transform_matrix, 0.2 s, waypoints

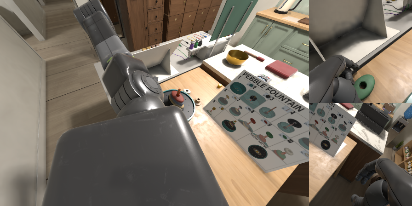R 349 -299 303, -4 13 -99, 94 33 0, 30, tips 15 24 124, 24 69 125, 6 70 125, -10 40 66, -22 40 60. L 139 555 23, 47 -6 -88, -12 -99 0, 68, tips 16 10 123, 15 -102 125, 6 -43 74, -10 -41 66, -21 -39 59. Base. Head 75 56. Camera 7 69 606, 15 53 -83, 96 -26 0
right matrix: -0.331 0.943 -0.044 0.349 0.933 0.334 0.134 -0.299 0.141 0.003 -0.990 0.303; gripper: 0.030; thumb: 0.015 0.024 0.124; index: 0.024 0.069 0.125; middle: 0.006 0.070 0.125; ring: -0.010 0.040 0.066; little: -0.022 0.040 0.060
left matrix: 0.876 -0.116 0.469 0.139 -0.102 -0.993 -0.056 0.555 0.472 0.001 -0.882 0.023; gripper: 0.068; thumb: 0.016 0.010 0.123; index: 0.015 -0.102 0.125; middle: 0.006 -0.043 0.074; ring: -0.010 -0.041 0.066; little: -0.021 -0.039 0.059
base: 0.000 0.000 0.000
head: 1.305 0.983

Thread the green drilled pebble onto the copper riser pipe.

right matrix: -0.331 0.943 -0.045 0.349 0.933 0.334 0.134 -0.299 0.141 0.002 -0.990 0.304; thumb: 0.015 0.023 0.124; ring: -0.010 0.040 0.065; little: -0.022 0.040 0.059
left matrix: 0.876 -0.115 0.468 0.139 -0.101 -0.993 -0.054 0.556 0.471 0.000 -0.882 0.015; gripper: 0.067; thumb: 0.016 0.010 0.124; index: 0.015 -0.104 0.124
